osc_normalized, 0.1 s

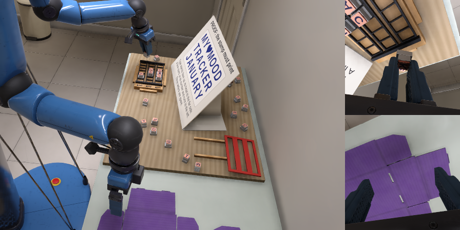R 300 -420 127, 0 0 -100, 50 87 0, 94. L 545 298 102, 30 16 -94, -48 88 0, 17. Base. Camera 198 -880 839, 30 68 -67, 95 -30 12

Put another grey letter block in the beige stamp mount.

[0.000, 0.000, 0.000, 0.000, 0.000, 0.000, -1.00, 0.009, -0.069, -0.006, 0.003, 0.000, 0.233, 1.00, 0.000, 0.000, 0.000]
